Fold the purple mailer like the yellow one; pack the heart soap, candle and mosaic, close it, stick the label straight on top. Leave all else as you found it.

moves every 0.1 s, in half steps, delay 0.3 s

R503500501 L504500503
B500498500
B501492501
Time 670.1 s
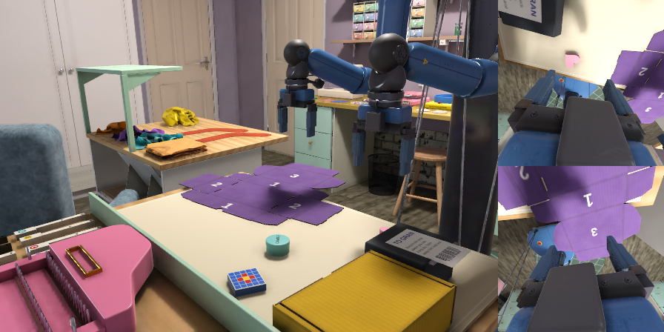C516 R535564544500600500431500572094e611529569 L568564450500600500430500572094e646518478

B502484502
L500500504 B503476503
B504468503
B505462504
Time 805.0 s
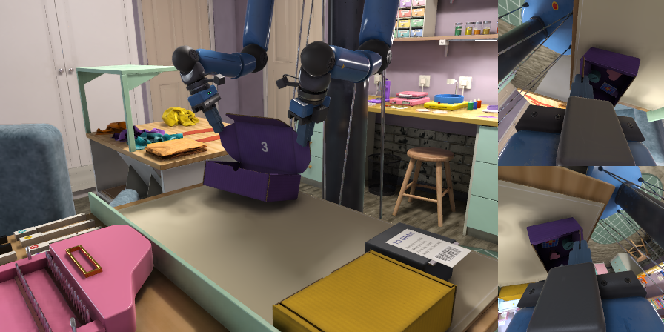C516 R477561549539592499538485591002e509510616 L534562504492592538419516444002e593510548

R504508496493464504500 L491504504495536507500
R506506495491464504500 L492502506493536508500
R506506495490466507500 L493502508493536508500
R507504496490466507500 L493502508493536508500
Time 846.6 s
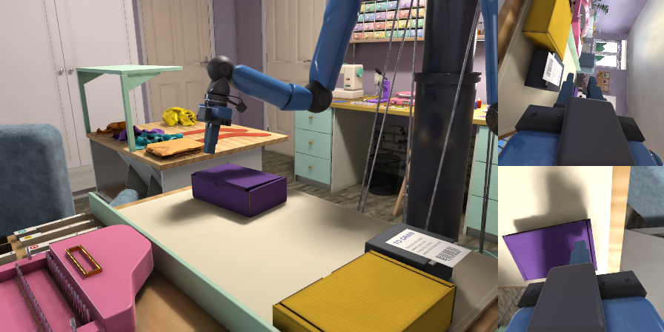C516 R470571523481597482429499570000e556539563 L597559391401515506486402515028e647541469

R503476501e476466488 L503476501e496472484
R502472504e476460488 L504474503e497466481
R502480504e474470488 L504482503e497476481
R504494503
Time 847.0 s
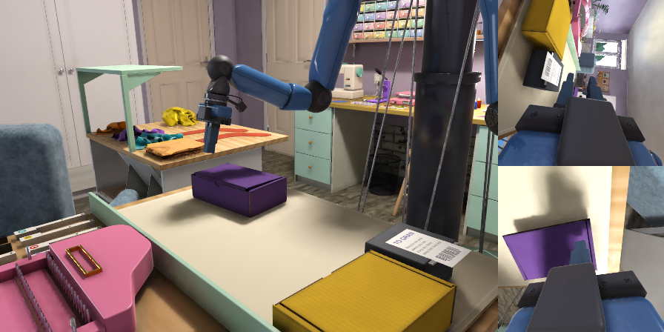C516 R470570523481597482429499570000e556538563 L596557391401515506486402515028e647540469

hold
hold
hold
hold
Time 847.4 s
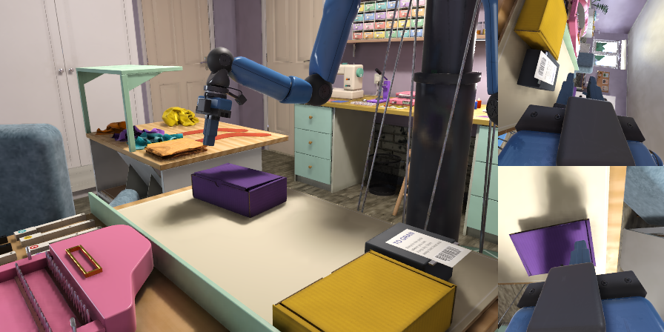C516 R470566524481597482429499570000e556534564 L596553391401515506486402515028e647536469

L503528505
L504560507
L505584506
L505596506
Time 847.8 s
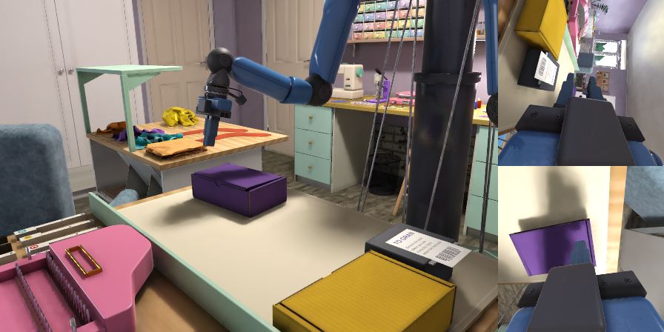C516 R470566523481597482429499570000e556534564 L596553391401515506486402515028e647536469

L497592508
L486576507
L470552508
L459530507
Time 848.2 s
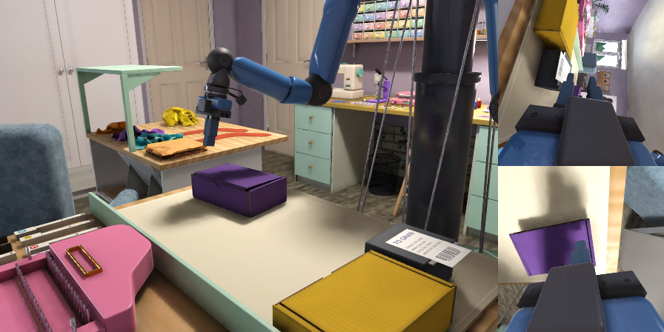C516 R470566524481597482429499570000e556534564 L597568392401514506487402515028e647536466

L458514505
L462504504
L464500505
L468500503
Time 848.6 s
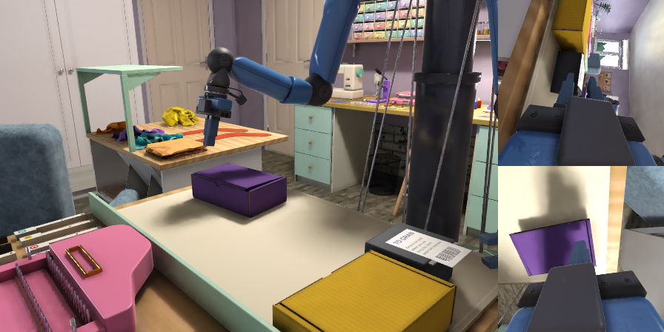C516 R470566523481597482429499570000e556534564 L590583394401515506487402515028e646534462

L481500503
hold
hold
L504498503498500501472
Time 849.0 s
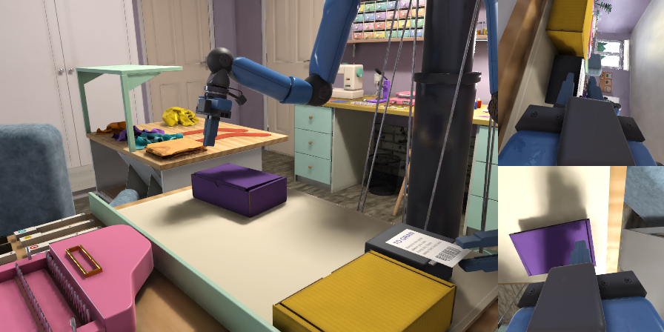C516 R470566524481597482429499570000e556534564 L582584394401515506486402515028e644535462

hold
hold
hold
hold
hold
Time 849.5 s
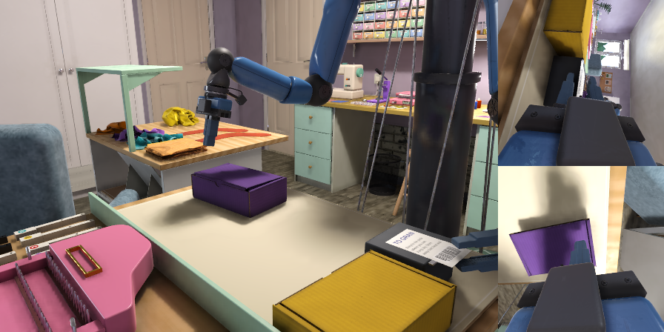C516 R470566524481597482429499570000e556534564 L581584394401515506486402516027e644535463

L501502502
L498488505495498494500
L496466509487498488500
L493448513485500487500
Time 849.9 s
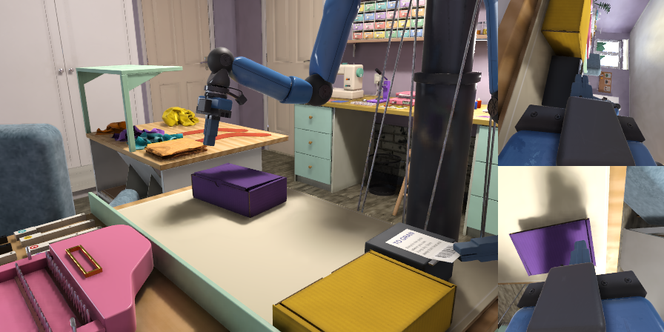C516 R470566524481597482429499570000e556534564 L581583394401514506487402516000e644535462

L489440514485500487500
L488430517485500487500
L479422521486500489500
L454438530489498492500
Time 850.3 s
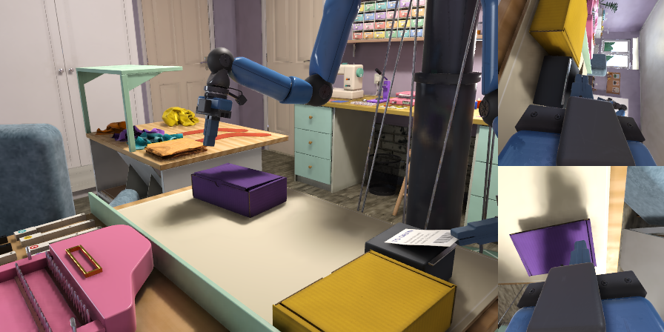C516 R470566523481597482429499570000e556534563 L579575395403523504479405524000e644536470

L429464540491498496500
L414486548494498496500
L410498552
L411502554497498499500
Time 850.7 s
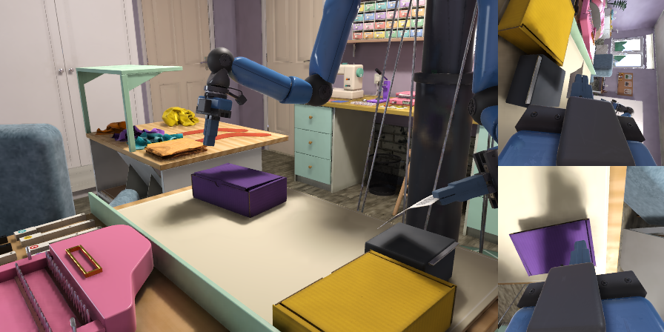C516 R470566524481597482429499570000e556534564 L571560401405531501471410533000e644538481

L414504556
L417504562497498499500
L419504565
L418504568499498498500
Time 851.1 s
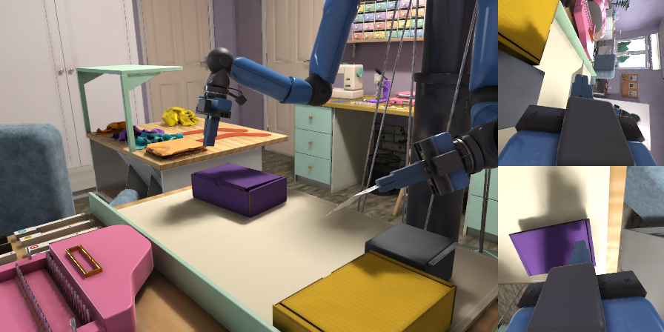C516 R470566524481597482429499570000e556534564 L551559412406533499468412535000e645538487

L421506571498498496500
L424504576
L428504579497500499500
L432504583497498499500
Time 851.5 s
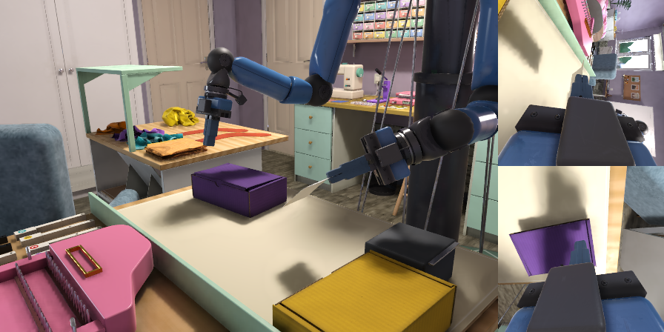C516 R470566524481597482429499570000e556534564 L534559424406534497467413535000e647538488

L437504588
L443506591499500498500
L446506592498500496500
L450502597
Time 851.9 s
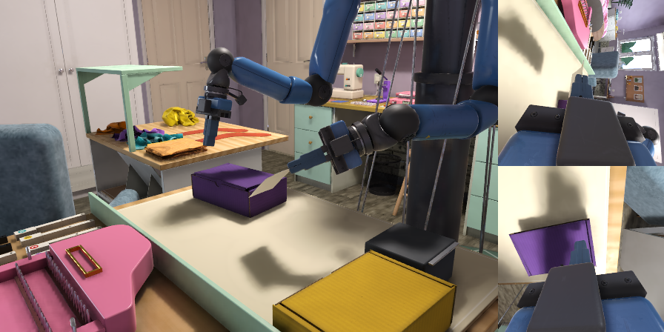C516 R470566524481597482429499570000e556534564 L516559444407536494465414536000e646538487

R502502504 L456504600499500498500
R501508511504500496500 L464504603
R504514521512500487500 L472502606499498498500
R504520530516500483500 L478502607
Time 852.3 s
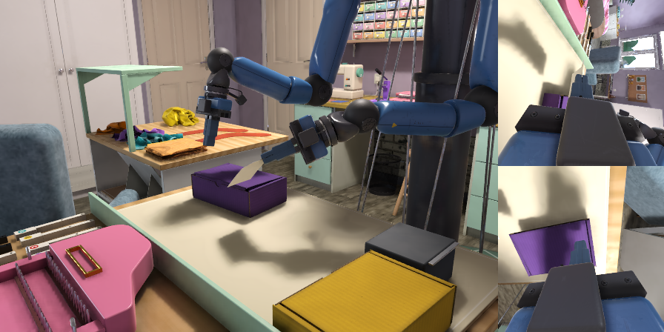C516 R470566524481597482429499570000e556534564 L504560464407537494463415537000e642538485

R503522537519500479500 L482504607497500499500
R504520534518500482500 L484504606497500499500
R504516525513500487500 L485504604
R504508513507500492500 L487502589499500498500
